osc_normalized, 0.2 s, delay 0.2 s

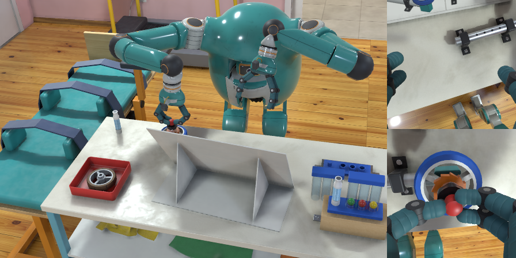R 503 -230 117, 0 -10 -99, -7 -99 10, 8, tips 0 -13 129, 12 12 131, -12 12 130. L 455 55 203, 44 -21 -87, -42 -91 1, 108, tips 0 63 145, 12 -62 147, -12 -62 146. Base. Camera 1863 209 1128, -78 -21 -59, -20 98 -8

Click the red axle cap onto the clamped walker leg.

[0.000, -0.001, 0.007, 0.000, 0.000, 0.000, 1.00, 0.000, -0.052, 0.040, 0.000, 0.040, 0.030, 0.000, 0.040, 0.030, 0.000, 0.000, 0.000, 0.000, 0.000, 0.000, -0.72, 0.000, 0.000, 0.000, 0.000, 0.000, 0.000, 0.000, 0.000, 0.000, 0.000, 0.000, 0.000]
